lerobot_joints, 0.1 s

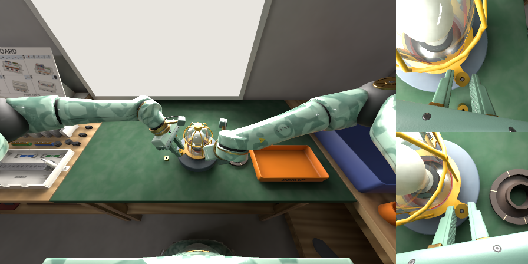R joints 101 26 -116 123 -155 82 73, 446 -67 70, 44 10 -89, 23 -97 1, 20. L joints 96 35 -107 99 -92 64 -68, 461 74 70, -13 -42 -90, -96 29 0, 26. Torso joints 293. Base. Head 0 49. Camera 162 -1 526, 66 0 -75, 0 -100 0
{"right_j1.pos": 101.3, "right_j2.pos": 25.7, "right_j3.pos": -116.0, "right_j4.pos": 123.0, "right_j5.pos": -154.8, "right_j6.pos": 81.8, "right_j7.pos": 73.2, "right_grip.pos": 18, "left_j1.pos": 95.9, "left_j2.pos": 35.0, "left_j3.pos": -106.6, "left_j4.pos": 99.2, "left_j5.pos": -92.2, "left_j6.pos": 63.5, "left_j7.pos": -68.4, "left_grip.pos": 24, "t1.pos": 293.1, "forward.pos": 0.0, "left.pos": 0.0, "turn_left.pos": 0.0, "pan.pos": -0.1, "tilt.pos": 48.8}

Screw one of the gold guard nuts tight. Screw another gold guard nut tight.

{"right_j1.pos": 102.9, "right_j2.pos": 30.9, "right_j3.pos": -118.1, "right_j4.pos": 123.4, "right_j5.pos": -148.8, "right_j6.pos": 66.7, "right_j7.pos": 56.1, "right_grip.pos": 26, "left_j1.pos": 95.9, "left_j2.pos": 38.4, "left_j3.pos": -107.5, "left_j4.pos": 107.4, "left_j5.pos": -104.0, "left_j6.pos": 55.8, "left_j7.pos": -35.5, "left_grip.pos": 26, "t1.pos": 294.0, "forward.pos": 0.1, "left.pos": 0.1, "turn_left.pos": 0.0, "pan.pos": -0.1, "tilt.pos": 48.8}
